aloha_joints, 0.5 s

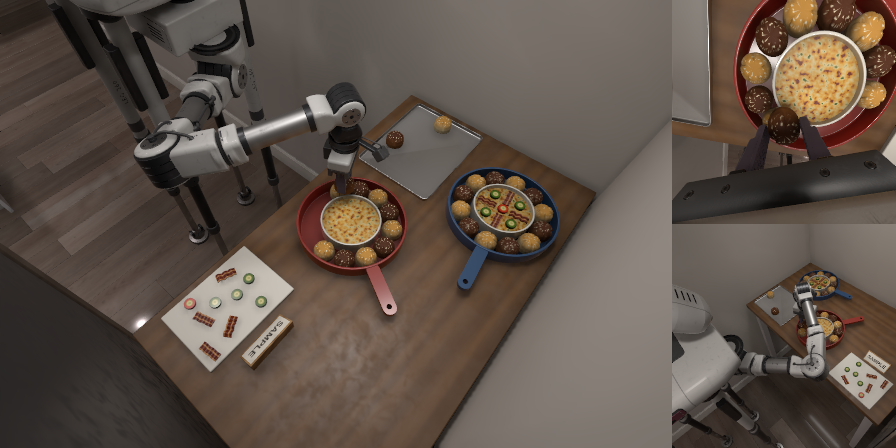R joints 60 99 -75 118 -75 99 34, 656 -2 102, 1 0 -100, 43 -90 1, 43. Torso joints 574. Camera 1032 -456 830, -36 40 -84, 75 66 0
[1.051, 1.735, -1.308, 2.053, -1.314, 1.720, 0.600, 0.39, 0.574]

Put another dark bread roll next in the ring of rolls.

[1.272, 1.710, -1.345, 1.979, -1.363, 1.722, -0.044, 0.38, 0.574]
